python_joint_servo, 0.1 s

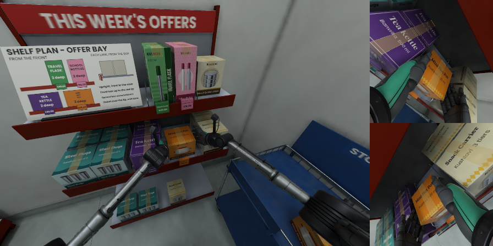R joints 38 29 -49 83 58 -32 90, 588 -5 961, 13 95 -28, 83 -26 -50, 29, tips 55 104 74, 27 143 97, 5 153 102, -18 145 97, -40 123 85. L joints 15 18 -34 102 -5 -50 138, 566 43 959, 63 -73 -27, -55 -67 51, 29, tips 55 -104 74, 26 -142 99, 5 -154 102, -17 -145 98, -40 -122 87. Torso joints 357. Base. Head 0 36. Camera 101 1 1428, 79 0 -61, 0 -100 0
right.servo_j([0.660, 0.509, -0.860, 1.444, 1.016, -0.559, 1.566])
right.gripper.move(0.029)
right.move_thumb(0.055, 0.104, 0.074)
right.move_index(0.027, 0.143, 0.097)
right.move_middle(0.005, 0.153, 0.102)
right.move_ring(-0.018, 0.145, 0.097)
right.move_little(-0.040, 0.123, 0.085)
left.servo_j([0.264, 0.316, -0.591, 1.775, -0.082, -0.867, 2.414])
left.gripper.move(0.029)
left.move_thumb(0.055, -0.104, 0.074)
left.move_index(0.026, -0.142, 0.099)
left.move_middle(0.005, -0.154, 0.102)
left.move_ring(-0.017, -0.145, 0.098)
left.move_little(-0.040, -0.122, 0.087)
torso.move(0.357)
base.move(0.000, 0.000, 0.000)
head.move(0.001, 0.627)

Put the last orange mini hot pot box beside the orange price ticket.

right.servo_j([0.584, 0.618, -0.830, 1.643, 0.945, -0.592, 1.682])
right.gripper.move(0.030)
right.move_thumb(0.056, 0.104, 0.074)
right.move_middle(0.004, 0.153, 0.102)
right.move_ring(-0.017, 0.145, 0.097)
left.servo_j([0.195, 0.338, -0.609, 1.930, -0.128, -0.954, 2.444])
left.gripper.move(0.030)
left.move_index(0.026, -0.143, 0.098)
left.move_middle(0.005, -0.154, 0.100)
left.move_little(-0.040, -0.124, 0.084)
